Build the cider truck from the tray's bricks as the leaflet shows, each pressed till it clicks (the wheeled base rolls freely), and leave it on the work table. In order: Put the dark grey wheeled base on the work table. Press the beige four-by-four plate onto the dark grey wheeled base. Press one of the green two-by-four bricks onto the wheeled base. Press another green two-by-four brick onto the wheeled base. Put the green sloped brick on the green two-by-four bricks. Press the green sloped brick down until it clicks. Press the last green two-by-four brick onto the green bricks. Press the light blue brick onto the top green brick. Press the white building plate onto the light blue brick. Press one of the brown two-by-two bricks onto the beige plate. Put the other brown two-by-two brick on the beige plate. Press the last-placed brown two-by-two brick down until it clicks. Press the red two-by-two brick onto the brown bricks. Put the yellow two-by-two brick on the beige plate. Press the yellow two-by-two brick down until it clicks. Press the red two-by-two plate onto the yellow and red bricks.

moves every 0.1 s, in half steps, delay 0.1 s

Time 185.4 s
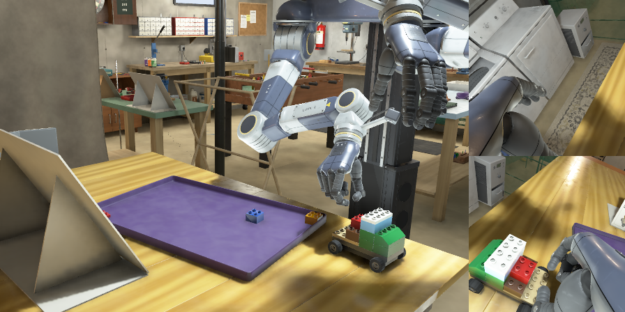C515 R560590482521594474432496427013t518527606i517567608m507544574r490541565l478540558e515573568 L562530429484599498481499598096t515512623i521394624m504394625r487393622l472396602e639505448

R458530585503484497500e485540612
R462528579503486497500l500500501e502534611
R467524567501488497500r500499501l500499501e513526601
R474524550502492499500e515516579
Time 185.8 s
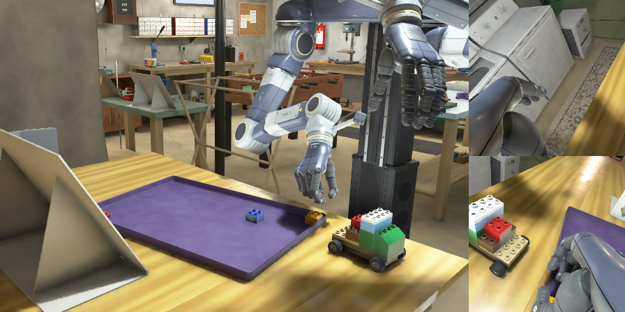C515 R552596499526594478441498419013t518527606i517567608m507543574r490541566l478540559e516581593 L562530429484599498481499598096t515512623i521394624m504394625r487393622l472396602e639505449

R481530533502496499500e508506552
R490526520e499500530
R495514510500498500500e497500509
Re499500498
